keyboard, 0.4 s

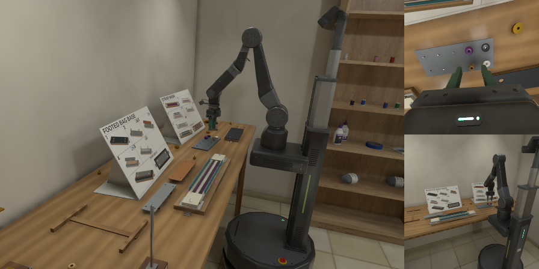R 91 483 1629, 0 100 -1, 43 1 90, 46. Base. Camera 571, 2 31 95, 100 -6 0

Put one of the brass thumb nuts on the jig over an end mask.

> a10 f1 w96 q25
